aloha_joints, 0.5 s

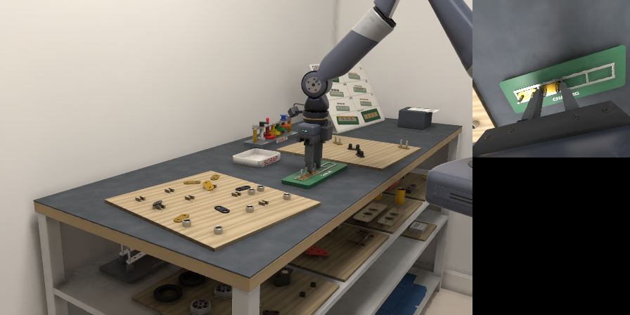R joints -31 48 89 -1 43 12, 454 236 36, 1 -1 -100, 33 -94 1, 37. Torso joints 501. Base. Camera -447 1120 381, 79 -55 -25, -57 -82 1
[-0.544, 0.829, 1.553, -0.014, 0.754, 0.217, 0.33, 0.501, 0.000, 0.000, 0.000]

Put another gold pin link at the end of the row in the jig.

[-0.492, 0.768, 1.542, -0.014, 0.827, 0.138, 0.40, 0.501, 0.000, 0.000, 0.001]
